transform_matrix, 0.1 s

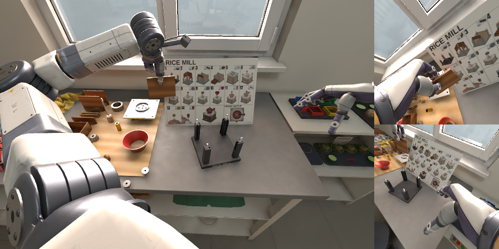R 640 21 220, -39 19 -90, 45 89 0, 96, tips 15 -12 123, 21 106 124, 4 106 125, -13 107 122, -28 104 102. L 459 516 230, 0 1 -100, -64 -77 -1, 1, tips 15 -39 123, 23 -56 124, 6 -55 125, -10 -43 56, -22 -42 50. Base. Camera 111 56 540, 53 49 -69, 68 -74 0
right matrix: -0.806 0.448 -0.387 0.640 0.404 0.894 0.194 0.021 0.433 0.000 -0.902 0.220; gripper: 0.096; thumb: 0.015 -0.012 0.123; index: 0.021 0.106 0.124; middle: 0.004 0.106 0.125; ring: -0.013 0.107 0.122; little: -0.028 0.104 0.102
left matrix: 0.770 -0.637 -0.002 0.459 -0.637 -0.770 0.011 0.516 -0.009 -0.008 -1.000 0.230; gripper: 0.001; thumb: 0.015 -0.039 0.123; index: 0.023 -0.056 0.124; middle: 0.006 -0.055 0.125; ring: -0.010 -0.043 0.056; little: -0.022 -0.042 0.050
base: 0.000 0.000 0.000

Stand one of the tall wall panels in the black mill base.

right matrix: -0.806 0.448 -0.387 0.640 0.404 0.894 0.195 0.020 0.433 0.001 -0.901 0.220
left matrix: 0.787 -0.617 -0.002 0.478 -0.617 -0.787 -0.001 0.456 -0.001 0.002 -1.000 0.231; gripper: 0.000; thumb: 0.017 -0.056 0.117; index: 0.021 -0.048 0.121; middle: 0.005 -0.046 0.120
